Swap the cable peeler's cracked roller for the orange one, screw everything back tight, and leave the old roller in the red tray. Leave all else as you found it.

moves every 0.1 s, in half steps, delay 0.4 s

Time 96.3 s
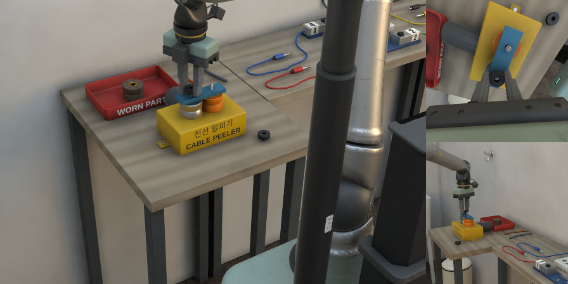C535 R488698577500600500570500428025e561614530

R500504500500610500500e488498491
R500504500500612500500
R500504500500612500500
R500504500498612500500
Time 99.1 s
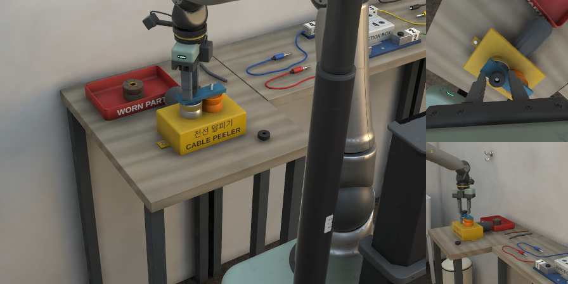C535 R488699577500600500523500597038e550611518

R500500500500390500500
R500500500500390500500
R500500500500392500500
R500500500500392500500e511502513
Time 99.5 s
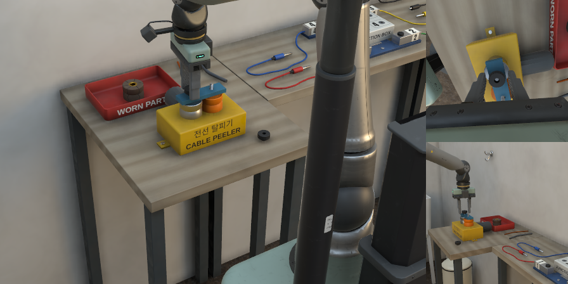C535 R488698577500600500451500587038e550611518

R500500500498390500500
R501500502500390500500
R500500500500390500500
R500500498500390500500
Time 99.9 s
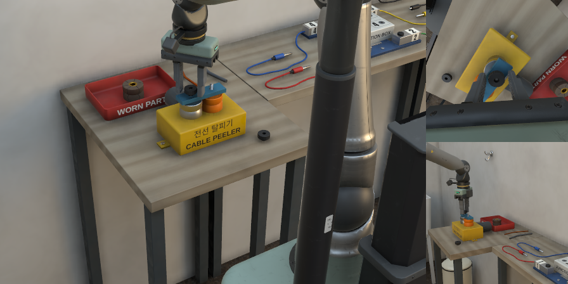C535 R488698577500600500403500522038e551611519

R500500500500390500500
R500500500500390500500e513504515
R500500500500392500500
R500500500500392500500
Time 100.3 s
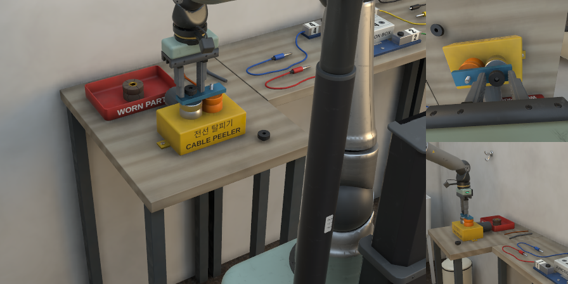C535 R488698577500600500418500442038e553612521

R500498500500390500500e520506521
R500500500500390500500
R502500500500392500500e526512531
R500500500500392500500
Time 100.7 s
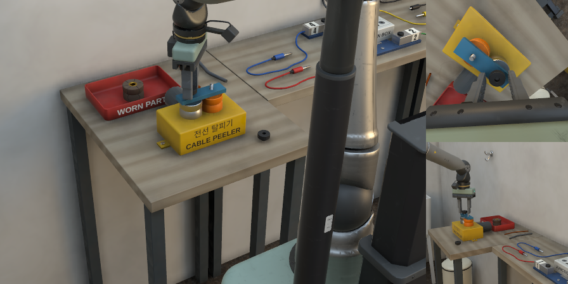C535 R488698577500600500488500401038e556612524

R500500502500390500500
R500500500500390500500e535522550
R500500500500392500500
R500500500500392502500
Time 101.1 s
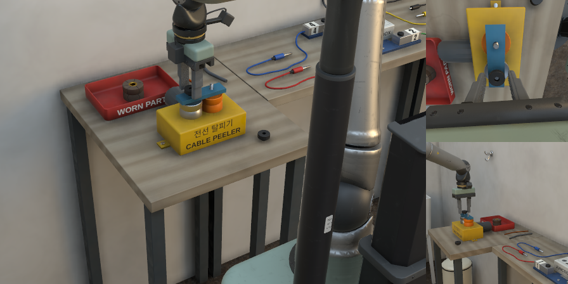C535 R488698577500600500566500425038e560614529

R500500500500390500500
R502500500500392500500
R498500500500392500500
R500502500500416500500
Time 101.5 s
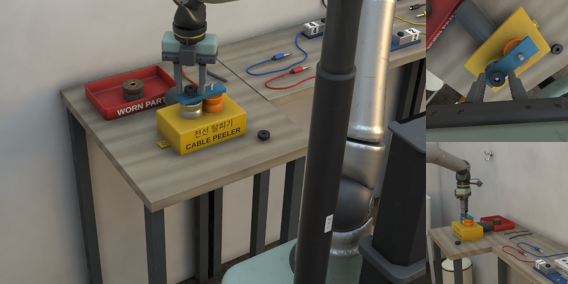C535 R488698577500600500600500498038e568619540

R500502500500460500500
hold
hold
R500500500500502500462
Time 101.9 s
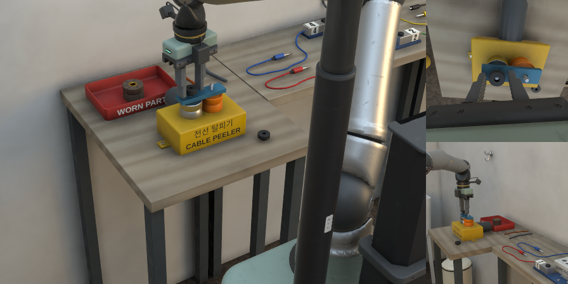C535 R488698577500600500570500572038e574628553

hold
hold
hold
hold
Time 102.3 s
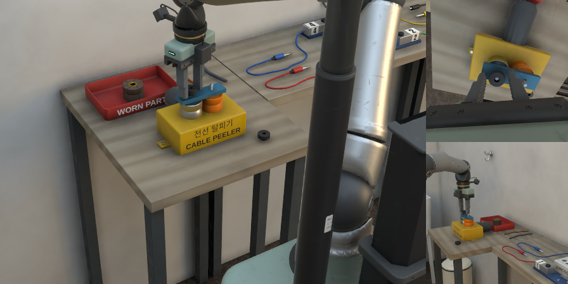C535 R488698577500600500563500578027e575630555

hold
R500500500500546500500
R500500500500592500500
R500500500500608500500
R500500500500610500500
R500500500500610500500
R500500500500610500500
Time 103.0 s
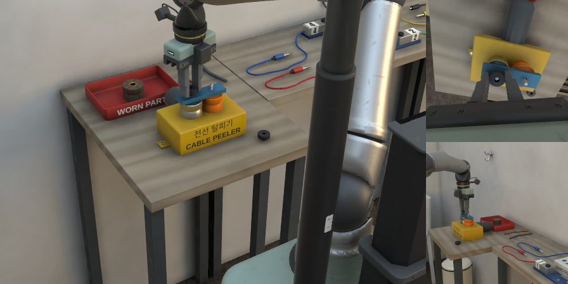C535 R488698577500600500573500568027e575628553

R500500500500608500500
R500500500500608500500
R500500500500608500500e472484462
R500500500500608500500
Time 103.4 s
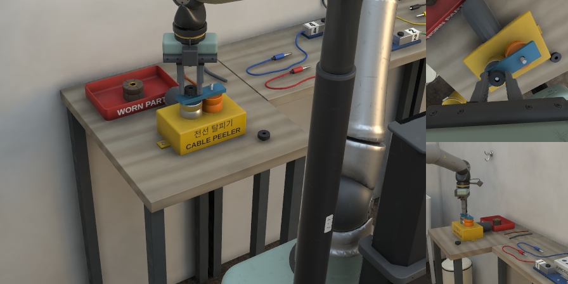C535 R488698577500600500600500492027e568619540

R500500500500610500500
R500500500500610500500
R500500500500610500500
R500500500500610500500
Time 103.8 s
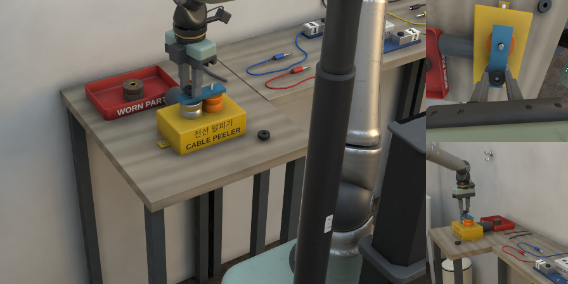C535 R488698577500600500561500421027e561614529

R500500500500608500500
R500500500500608500500
R500500500500608500500
R500500500500608500500e496500499
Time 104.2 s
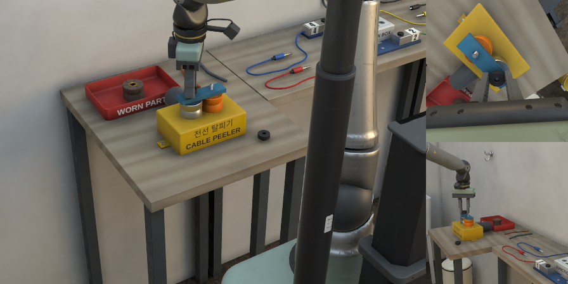C535 R488698577500600500471500404027e555612522

R500500500500610500500
R500500500500610500500
R500500500498610500500
R500500500498610500500
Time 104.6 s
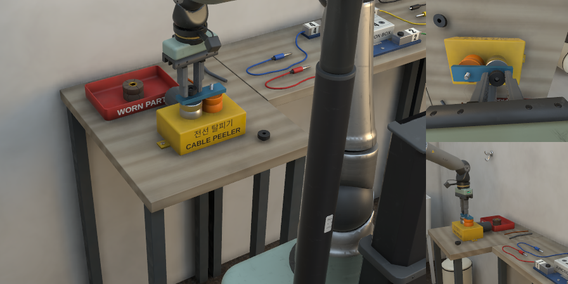C535 R488698577500600500415500448027e553611520

R500500500500610500500
R500500500500610500500
R500500500500610500500
R500500500500610500500
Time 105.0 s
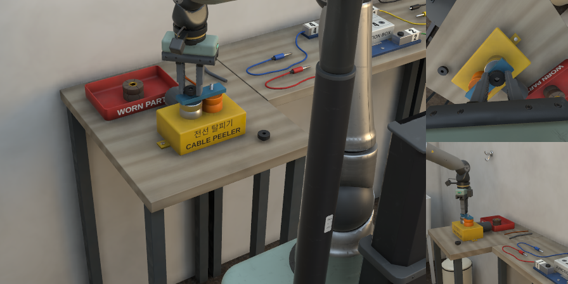C535 R488698577500600500404500528027e552611519

R500500500500608500500
R500500500500602500500
R500500500500564500500
hold
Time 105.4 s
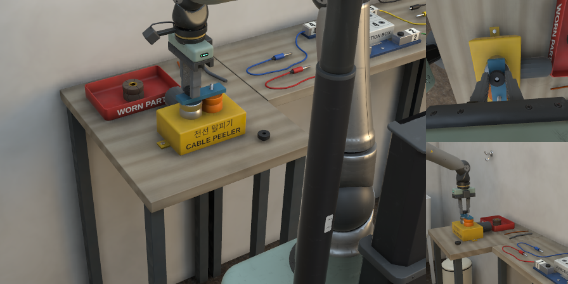C535 R488698577500600500467500594027e550611517

hold
hold
R500500500498500500511
hold
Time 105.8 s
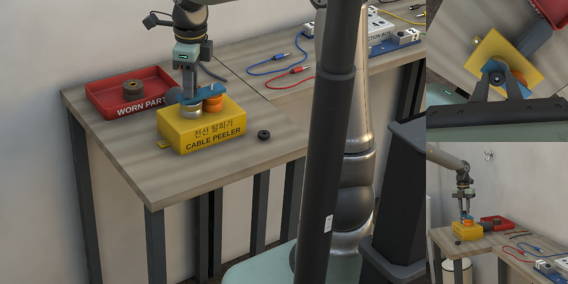C535 R488698577500600500524500597027e549611517

R500500500500500500500
hold
R500500500500476500500
R500500500500432500500
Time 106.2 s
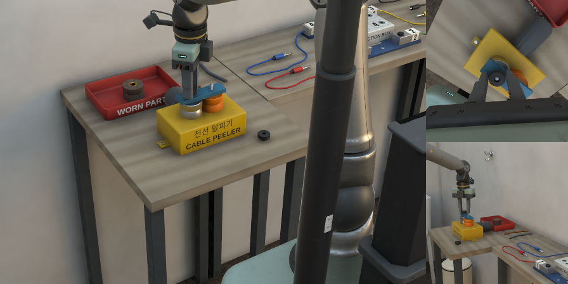C535 R488698577500600500525500597038e549611517

R500500500500404500500e508502508
R500500500500396500500
R500500502500394500500
R500500500500392500500
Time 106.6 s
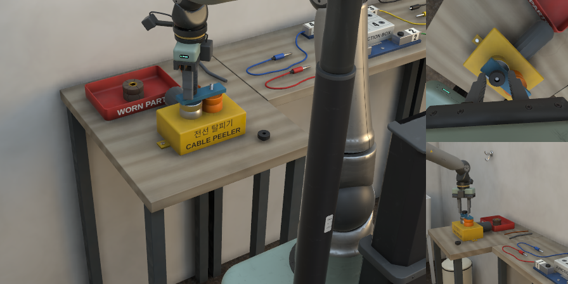C535 R488698577500600500511500599038e549611517

R500500500500392500500
R500500500500394500500
R500500500500394500500
R500500500500394500500e510502511
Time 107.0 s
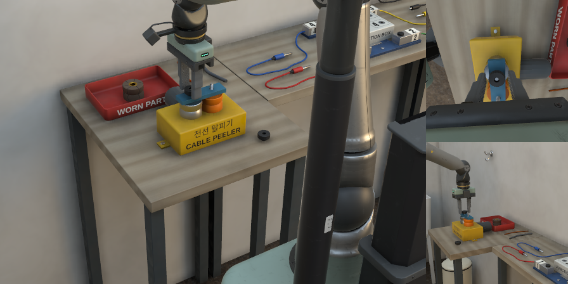C535 R488698577500600500436500577038e550611518

R500500500500394500500
R502500500500394500500
R500500500500394500500
R500500500500392500500
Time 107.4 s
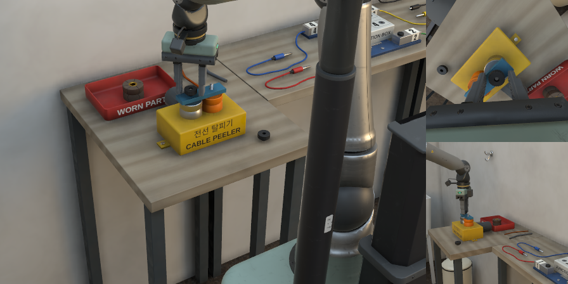C535 R488698577500600500400500506038e551611519

R500500500500394500500e513504515
R500500500500394500500
R500500500500394500500
R500500500500394500500
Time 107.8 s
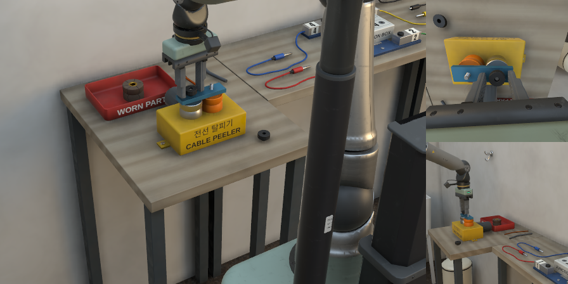C535 R488698577500600500427500432038e553612521

R500500500500394500500e519506523
R500500500500394500500
R500500500500394500500
R500500500500394500500e529516536
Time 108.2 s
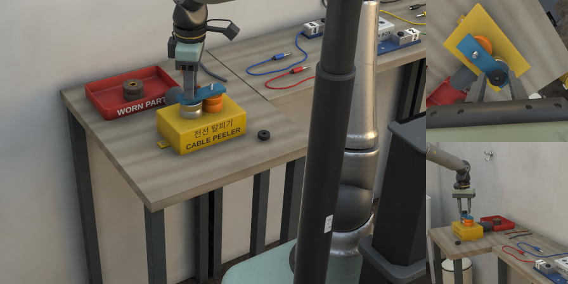C535 R488698577500600500500500400038e556612524

R500500500500394500500
R500500500500394500500
R500500500500394500500
R500502500500394502500e537534560
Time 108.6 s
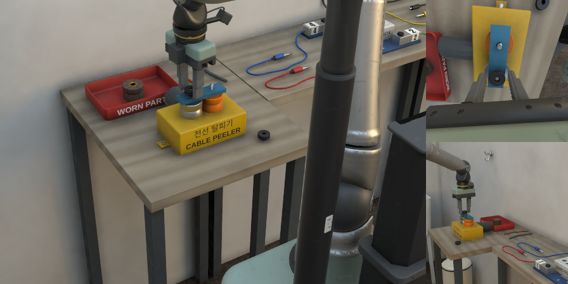C535 R488698577500600500572500431038e560614529

R500502500500394500500
R500500500500394500500
R498500500500420500500
R500500502500462500500
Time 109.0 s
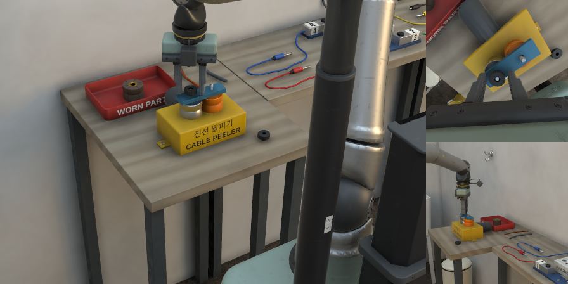C535 R488698577500600500600500505038e567619539

R500500500500490500500
hold
R500500500500502500462
hold
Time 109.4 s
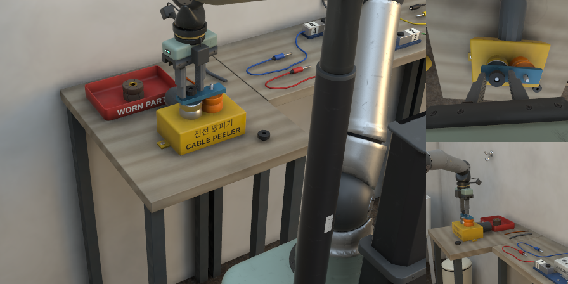C535 R488698578500600500575500566038e574627552

hold
hold
hold
hold
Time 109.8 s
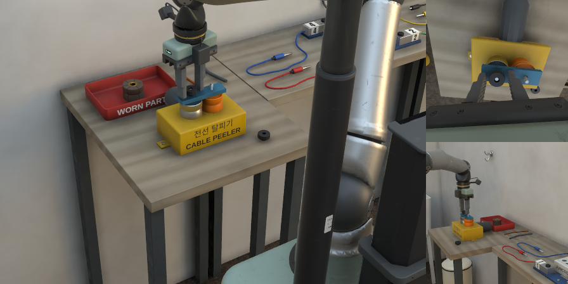C535 R488698577500600500574500567027e574628552

R500500500500546500500
R500500500500592500500
R500502500500608500500
R500502500500610500500
R500502500500610500500
R500500500500608500500
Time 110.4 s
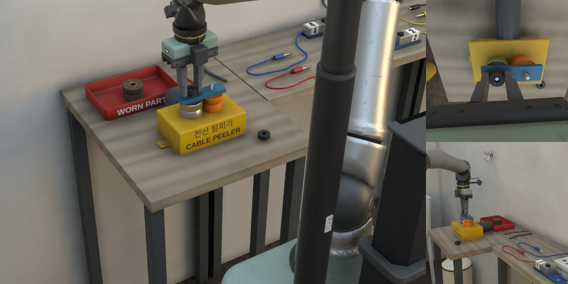C535 R488698577500600500588500547026e573626550

R500500500500608498500
R498500500500608498500
R498500500500608498500
R498500500500608498500e479492476
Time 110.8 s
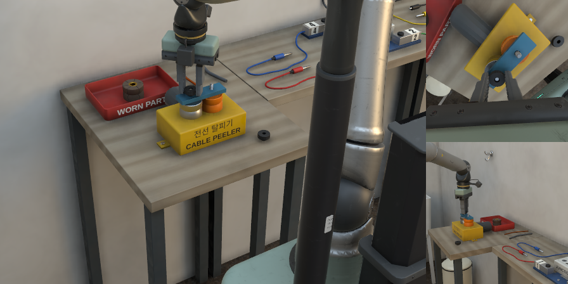C535 R488698577500600499594500466026e566618537

R498500500500610500500
R498500500500610500500
R498500500500608500500
R498500501500608500500
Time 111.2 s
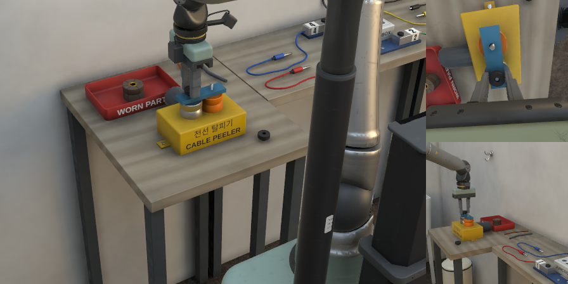C535 R488698577500600500538500407026e558613527

R498500501500608500500
R498500501500610500500
R498500501500610500500
R500500502500610500500
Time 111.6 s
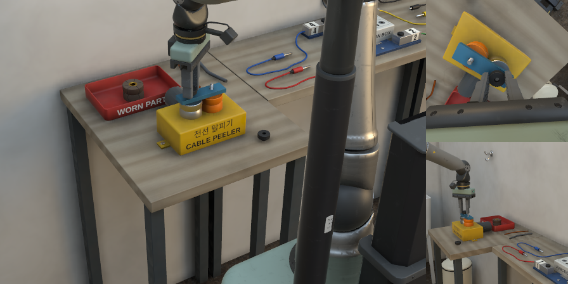C535 R488698577500600500457500410026e555612522

R500500502500608500500e498500500
R500500502500608500500
R500500502500610500500
R500500502500610500500
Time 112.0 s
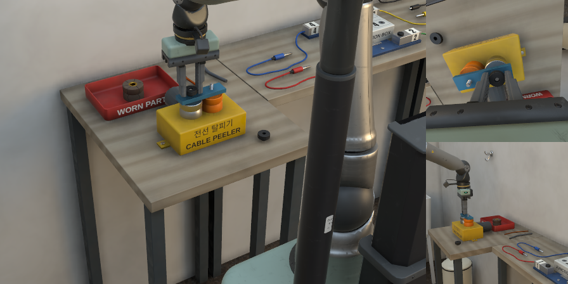C535 R488698577500600500404500472026e552611520

R500500502500608500500
R500500502500608500500
R500500502500610500500
R500500500500610500500
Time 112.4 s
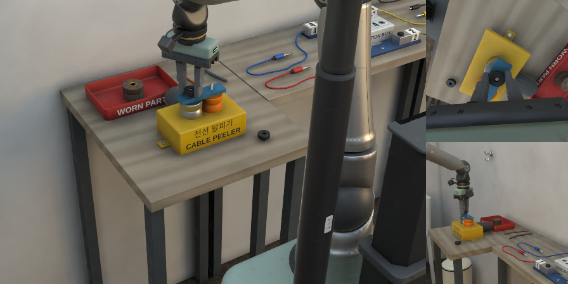C535 R488698577500600500415500552026e551611519

R500500500500610500500
R500500500500602500500
R500500500500562500500
R500500500500522500500
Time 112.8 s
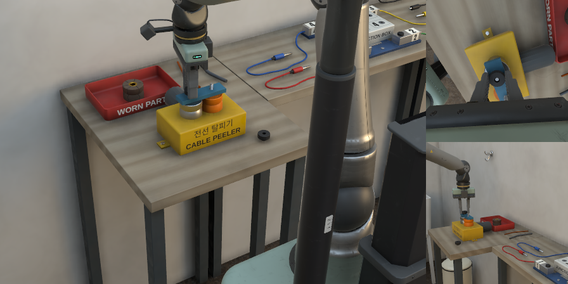C535 R488699577500600500482500598026e550611517

hold
hold
R500500500500498500512
hold
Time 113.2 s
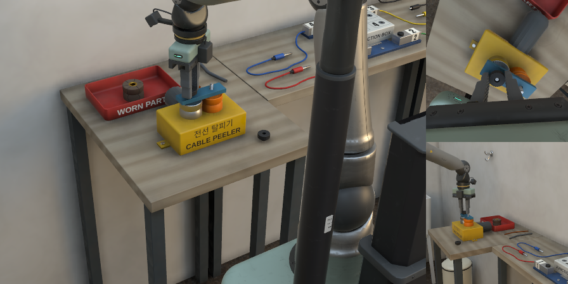C535 R488699577500600500540500592026e549611517

hold
hold
R500500500500494500500
R500500500500456500500
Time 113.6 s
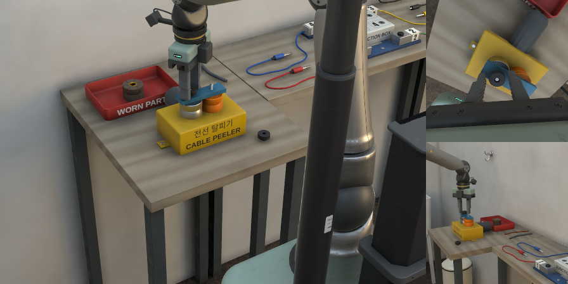C535 R488699577500600500540500592038e549611517

R500500500500414500500e508500508
R502502500500396500500
R502502500498394500500
R498500500500394500500
R500498500500394500500
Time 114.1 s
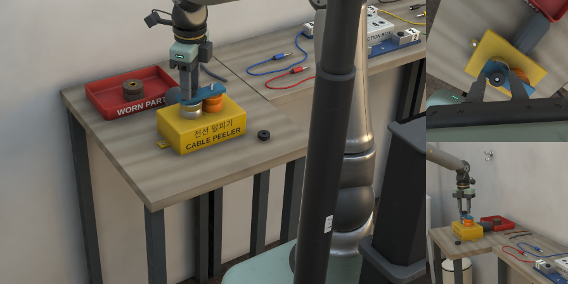C535 R488698577500600500517500599038e550611517

R500498498500394500500
R500500500500394500500
R500502500500392500500
R500500500500392500500e510502511
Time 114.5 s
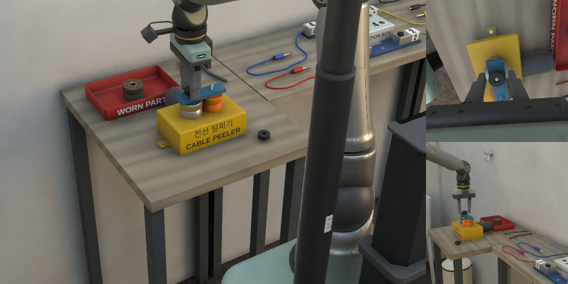C535 R488699577500600500449500586038e550611518

R500500500500392500500
R501500502500394500500
R498500500500394500500
R500500500500394500500
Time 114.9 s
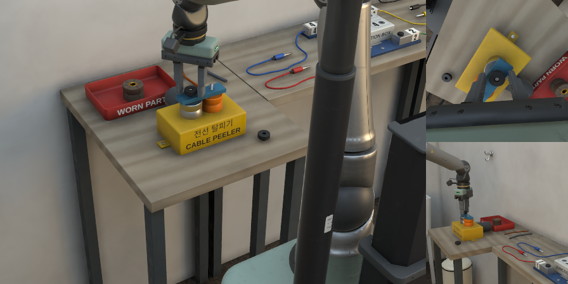C535 R488699577500600500402500522038e551611519

R500500500500394500500
R500500500500394500500e515504516
R500500500500394500500
R502500500500394500500
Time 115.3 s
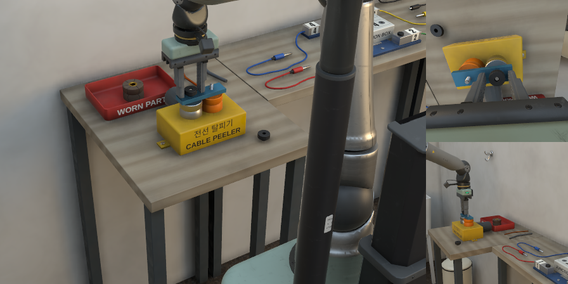C535 R488699577500600500418500443038e553612521

R500500500500392500500
R500500500500394500500e521508525
R500500500500394500500
R500500500500394500500
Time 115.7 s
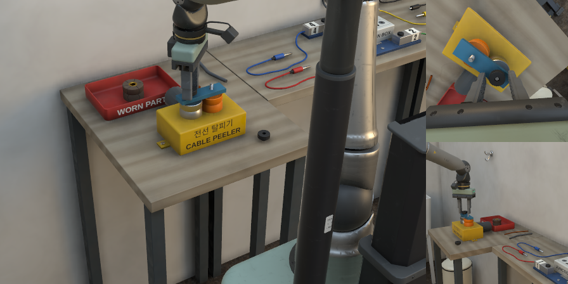C535 R488699577500600500484500401038e556612524

R500500500500394500500
R500500500500394500500e534520545
R500500500500394500500
R500502500500394500500
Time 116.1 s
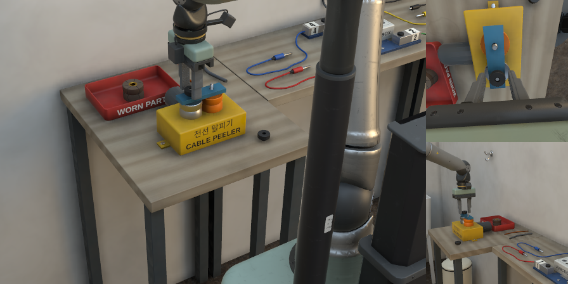C535 R488699577500600500561500421038e560614529

R498500500500394502500
R500500500500400500500
R500500500500438500500
hold
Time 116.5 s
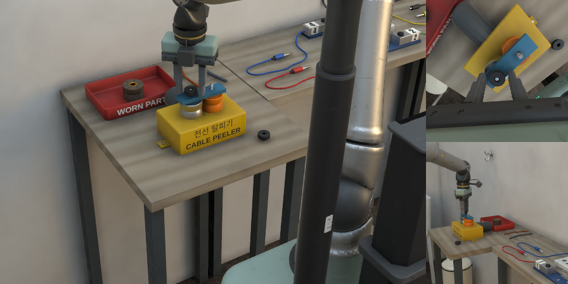C535 R488699577500600500600500491038e567618538

R500500500500498500500
R500500500500500500462
hold
hold
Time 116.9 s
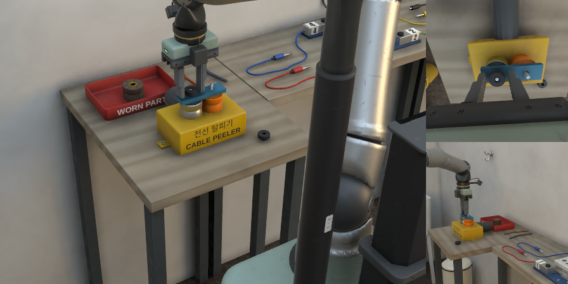C535 R488699577500600500583500555038e572625549

R500500500
hold
hold
R500500500500548500500
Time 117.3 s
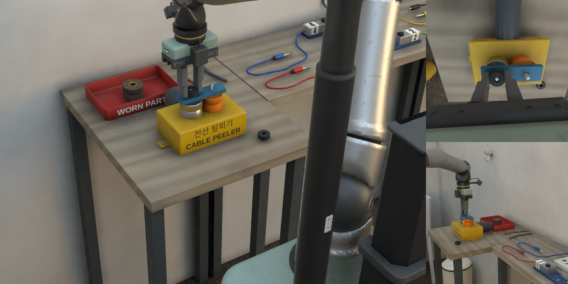C535 R488699577500600500583500556025e573625549

R500502500500594500500
R500502500500608500500
R500502500500608500500
R500502500500608500500
R500502500500606498500
R500502500500606498500
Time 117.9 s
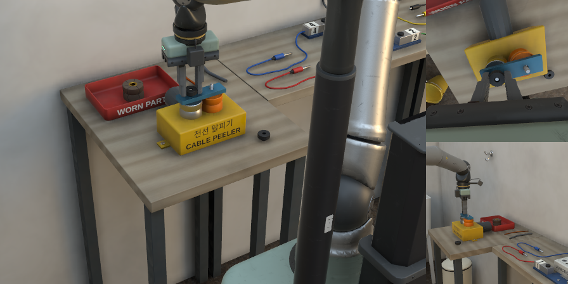C535 R488699577500600500599500514025e568619540

R500502500500608498500e474488469
R500502500500608498500
R498502500500608500500
R498500500500608500500
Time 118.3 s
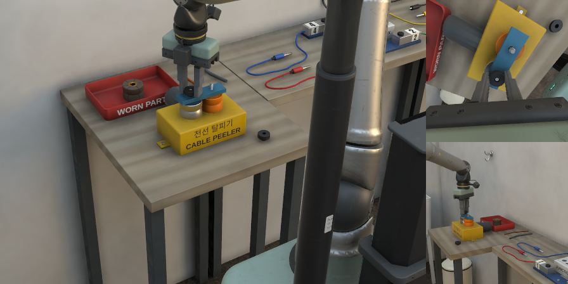C535 R488699577500600500584500445025e562615531

R498500500500608500500
R498500500500608500500
R498500501500608500500
R500500502500608500500
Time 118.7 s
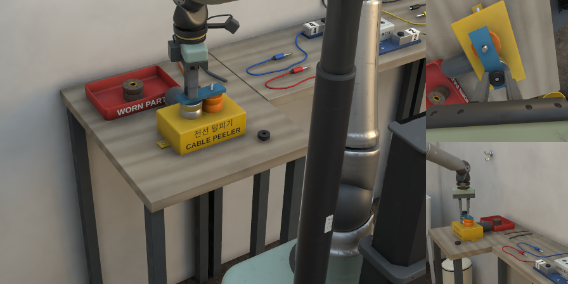C535 R488699577500600500516500401025e556612524

R500500502500608500500
R500500502500608500500e498500500
R500500502500608500500
R500500502500608500500
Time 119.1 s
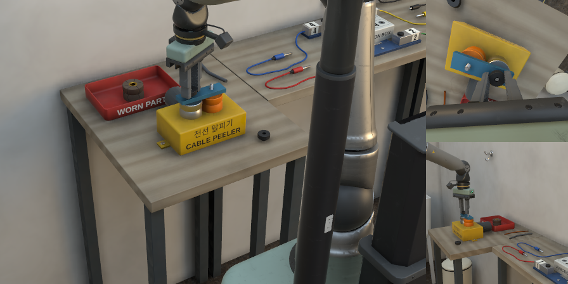C535 R488699577500600500430500428025e553611520

R500500502500608500500
R500500502500608500500
R500500502500608500500
R500500502500608500500
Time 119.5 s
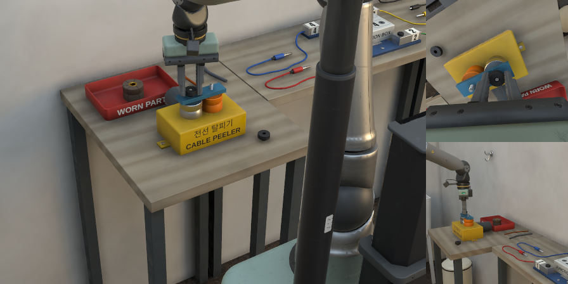C535 R488699577500600500400500493025e552611520

R500500502500602500500
R500500500500566500500
R500500500500528500500
hold
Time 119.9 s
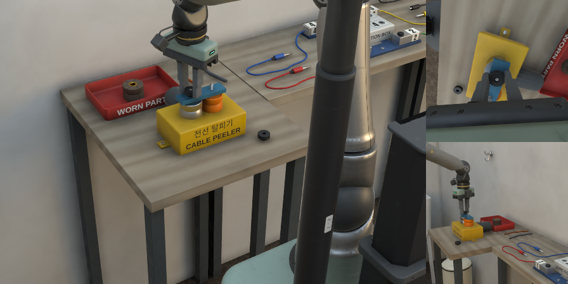C535 R488699577500600500426500568025e550611518

hold
R500500500500504500514
hold
hold
